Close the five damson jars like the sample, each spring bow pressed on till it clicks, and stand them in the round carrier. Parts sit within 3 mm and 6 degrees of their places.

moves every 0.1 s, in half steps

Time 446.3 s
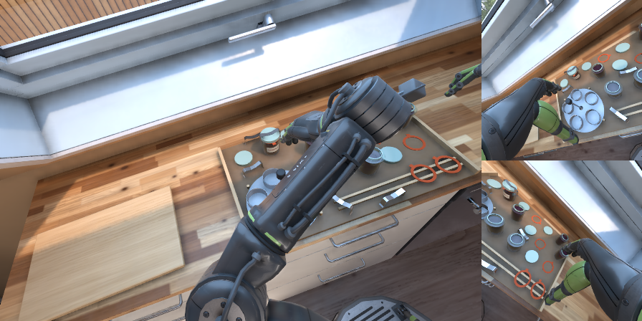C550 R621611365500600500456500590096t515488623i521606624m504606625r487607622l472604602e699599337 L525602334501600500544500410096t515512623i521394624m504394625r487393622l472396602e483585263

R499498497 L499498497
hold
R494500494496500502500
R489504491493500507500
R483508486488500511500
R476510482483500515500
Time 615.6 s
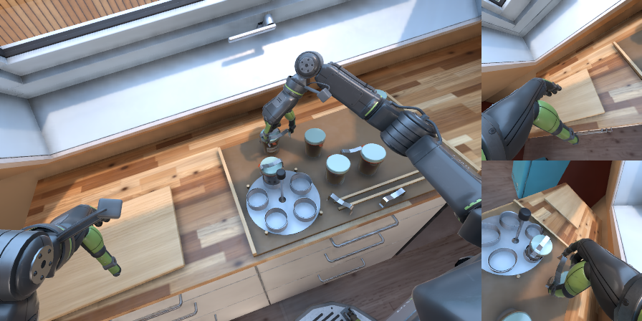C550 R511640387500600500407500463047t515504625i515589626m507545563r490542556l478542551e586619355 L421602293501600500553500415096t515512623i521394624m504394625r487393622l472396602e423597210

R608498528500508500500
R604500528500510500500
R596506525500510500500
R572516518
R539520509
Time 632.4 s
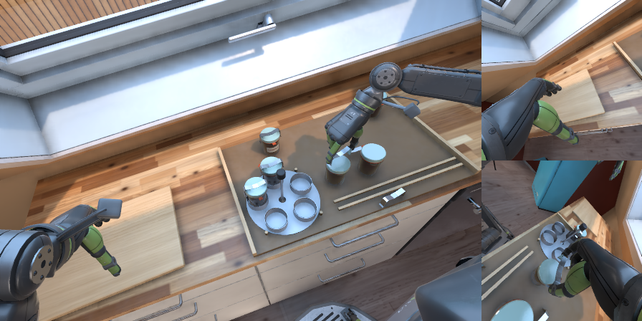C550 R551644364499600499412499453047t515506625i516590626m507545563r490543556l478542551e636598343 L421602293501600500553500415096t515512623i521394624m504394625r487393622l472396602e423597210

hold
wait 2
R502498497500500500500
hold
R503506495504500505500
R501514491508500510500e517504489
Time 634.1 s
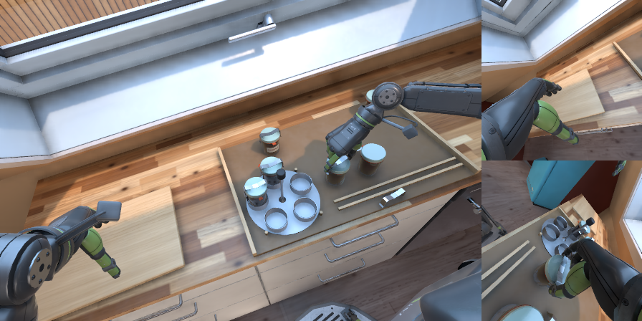C550 R550654363493600504411496454048t514505624i515589626m507545563r490543556l478542551e639602342 L421602292501600500553500415096t515512623i521394624m504394625r487393622l472396602e423597210

R504514501
R504498501
R503484499
R503474499
R501474498
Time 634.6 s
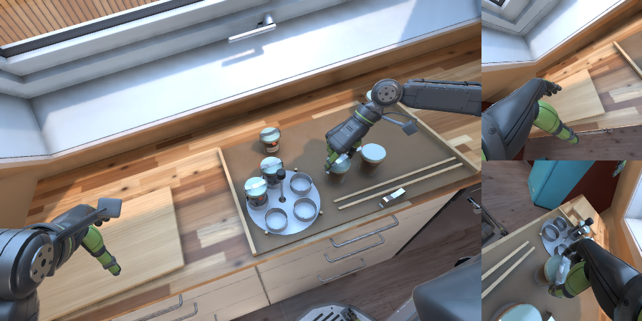C550 R550652364494600503411496454047t514505625i515589626m507545563r490543556l478542551e639601342 L421602294501600500553499415096t515512623i521394624m504394625r487393622l472396602e423597210

hold
hold
hold
hold
hold
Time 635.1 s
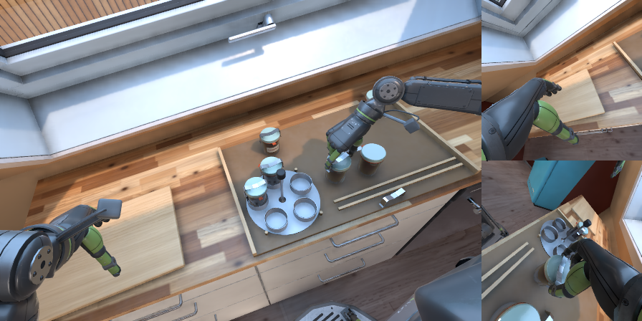C550 R551650364494600503411496454047t514505625i515589626m507545563r490543556l478542551e639601341 L421602293501600500553500415096t515512623i521394624m504394625r487393622l472396602e423597210

hold
R498474496e497488501
R492454495500502500500e494480501
R474444492502504501500e483476508
R452452490500508500500e471476515
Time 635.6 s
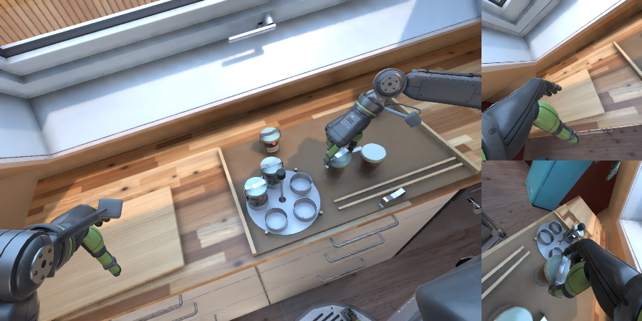C550 R548643363494600504410496456047t514505625i515589626m507545563r490543556l478542551e638598342 L421602293501600500553500415096t515512623i521394624m504394625r487393622l472396602e423597210

R428466486500512500500e451470523
R410484484502516501500
R408496483502516501500
R420504483502514501500
R448512488
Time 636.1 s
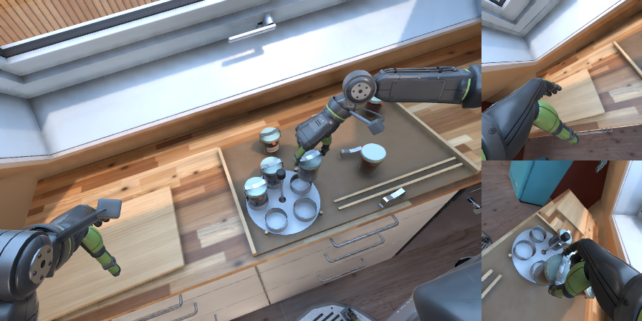C550 R526640360495600505405497467047t515505625i515590626m507545563r490543556l478542551e623591349 L421602293501600500553500415096t515512623i521394624m504394625r487393622l472396602e423597210

R474516492501504503500
R491510496
hold
Rt501533496
R503496499
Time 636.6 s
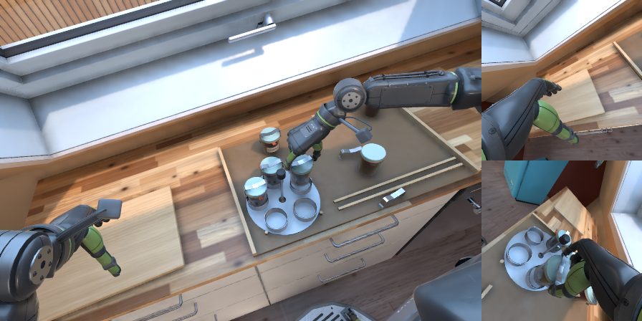C550 R522643359494600505405496469047t514505625i515590626m507545563r490543556l478542551e620592350 L421602293501600500553500415096t515512623i521394624m504394625r487393622l472396602e423597210

hold
hold
R504504498
R506512499498500499500
R506516499e497498501
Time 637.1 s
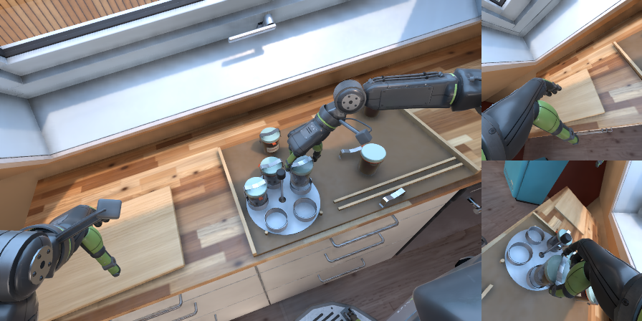C550 R522645359495600505405496469047t514505625i515590626m507545563r490543556l478542551e620592350 L421602293501600500553500415096t515512623i521394624m504394625r487393622l472396602e423597210

R504516498e497498501
R503520499
R503526499
R503524499
R502518497
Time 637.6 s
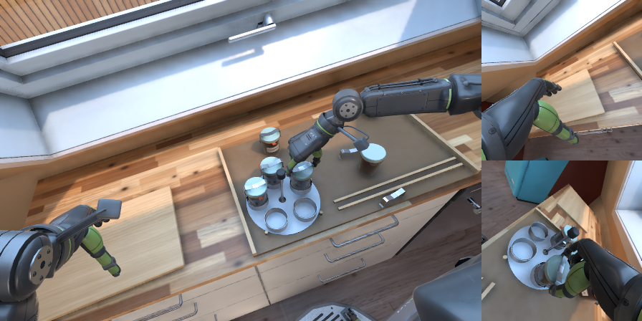C550 R523652359495600504405496469047t514505625i515590626m507545563r490543556l478542551e620594350 L421602293501600500553500415096t515512623i521394624m504394625r487393622l472396602e423597210

R501508498
hold
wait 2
R503504499t503526498i502475499
Rt501510500i500490500
Rt500499500i500501500
